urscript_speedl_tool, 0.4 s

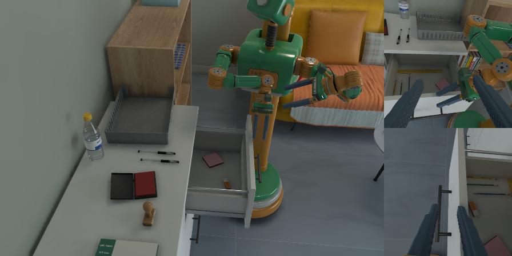R 280 907 1093, -12 77 -63, -99 -3 14, 30. L 350 690 1060, -80 50 33, 21 -27 94, 80. Camera 1136, 0 62 78, 100 0 0

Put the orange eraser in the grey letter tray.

speedl(in_tool([0.055, 0.219, 0.015, 0.01, -0.07, 0.07]), a=5) # right
rq_move(160) # right
speedl(in_tool([0.001, 0.000, 0.001, 0.00, 0.00, 0.00]), a=5) # left
rq_move(0) # left
